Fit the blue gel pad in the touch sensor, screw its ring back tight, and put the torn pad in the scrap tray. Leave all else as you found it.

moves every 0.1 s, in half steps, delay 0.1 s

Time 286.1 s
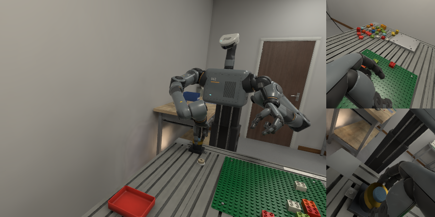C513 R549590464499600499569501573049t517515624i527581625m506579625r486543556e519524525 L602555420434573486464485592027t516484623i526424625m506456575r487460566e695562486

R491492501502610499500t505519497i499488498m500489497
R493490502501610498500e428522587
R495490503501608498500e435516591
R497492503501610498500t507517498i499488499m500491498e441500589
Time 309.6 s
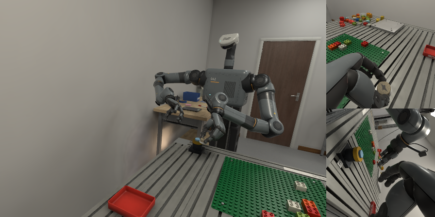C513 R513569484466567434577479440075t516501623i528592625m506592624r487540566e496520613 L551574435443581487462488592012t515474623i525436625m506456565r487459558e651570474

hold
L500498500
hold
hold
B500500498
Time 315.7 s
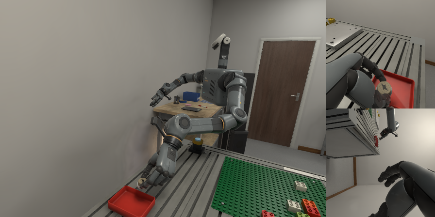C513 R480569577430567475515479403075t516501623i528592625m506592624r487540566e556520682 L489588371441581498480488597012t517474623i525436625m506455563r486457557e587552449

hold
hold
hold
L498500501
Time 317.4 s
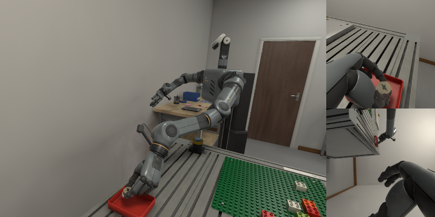C513 R480569577430567475515479403075t516501623i528592625m506592624r487540566e556520682 L479596367441581499480487597012t517474623i525436625m506455563r486457557e568546454

L500528500
L500526500t502488498i499511497
L499516502t501496499i500504499
Lt500501500i500499500
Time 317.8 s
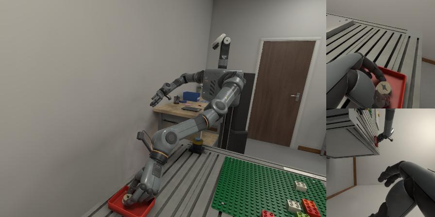C513 R480569577430567475515479403075t516501623i528592625m506592624r487540566e556520682 L478601367441580498480487597013t516475623i525435625m506455563r486457557e565545456

L502500501t500501500i500499500
Lt500502500i500498500
Lt500502500i500498500
Lt500505500i500494500m500500502r500501501
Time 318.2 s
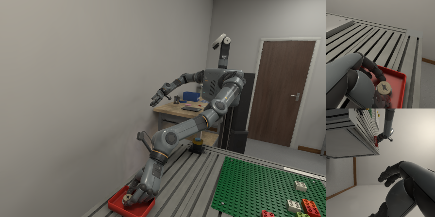C513 R480569577430567475515479403075t516501623i528592625m506592624r487540566e556520682 L479601367441580498480487597017t516477623i525433625m506455563r486457557e565545456

Lt500504500m500501505r500501505
Lt500502500m500500506r500503506
Lm500500506r500502507
Lm500500506r500501505
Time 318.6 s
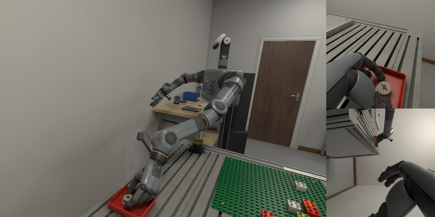C513 R480569577430567475515479403075t516501623i528592625m506592624r487540566e556520682 L479601367441581498480487597022t516480623i526428625m506455569r487460562e565545456

Lm500501505
Lr500500502
hold
L500500500
hold
L500498500
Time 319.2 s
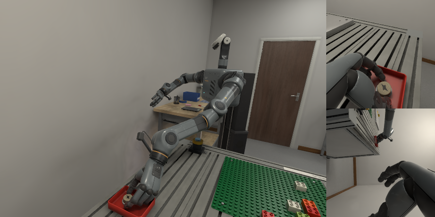C513 R480569577430567475515479403075t516501623i528592625m506592624r487540566e556520682 L479601367441580498480487597022t516480623i526427625m506456574r487460567e565545456

L500482500
L500464500
L502450501
L505442504t500503500i500497500e534498477
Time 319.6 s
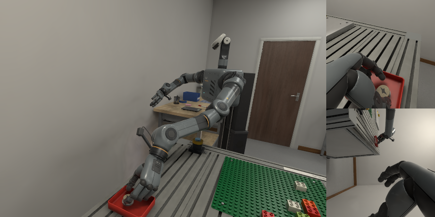C513 R480569577430567475515479403075t516501623i528592625m506592624r487540566e556520682 L478596367441581498480487597022t516480623i526427625m506456574r487460567e568546455

L515440513t501508500i501492500
L527444527t500513500i501487500
L540444541t500517500i501484500
L546446548t500514500i501486500
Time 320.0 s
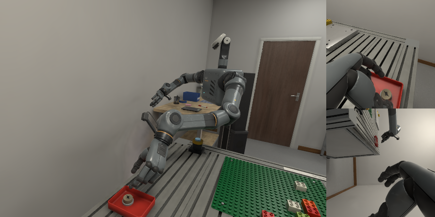C513 R480569577430567475515479403075t516501623i528592625m506592624r487540566e556520682 L483583372441581498480487597037t517490623i527417625m506456574r487460567e579548450

L544452547i501492500
L538460541
L528470532
L519478520501502498500
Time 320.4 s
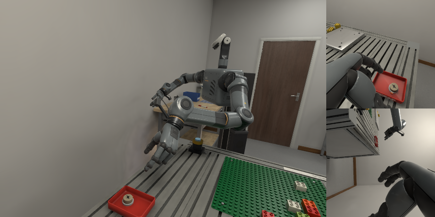C513 R480569577430567475515479403075t516501623i528592625m506592624r487540566e556520682 L492573381441580498480487597053t517501623i528406625m506456574r487460567e594552447

L510490509
L503498503
hold
L500500500
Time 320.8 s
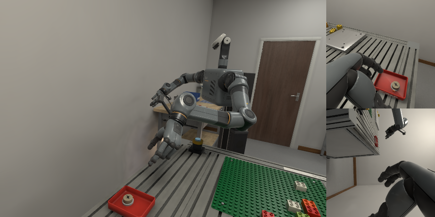C513 R480569577430567475515479403075t516501623i528592625m506592624r487540566e556520682 L494571383441581498480487597053t517501623i528406625m506456574r487460567e597552447

hold
hold
hold
hold
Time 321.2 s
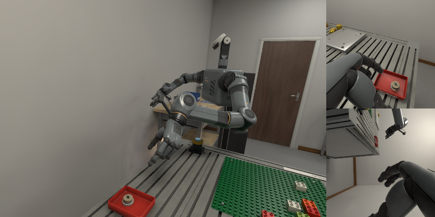C513 R480569577430567475515479403075t516501623i528592625m506592624r487540566e556520682 L494571383441581499480487597053t517501623i528406625m506456574r487460567e597552447

hold
hold
hold
hold
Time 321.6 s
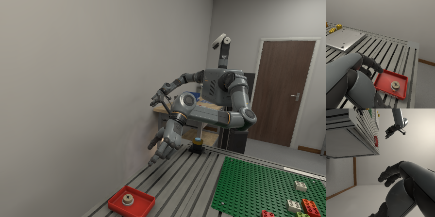C513 R480569577430567475515479403075t516501623i528592625m506592624r487540566e556520682 L494571383441581499480487597053t517501623i528406625m506456574r487460567e597552447

done
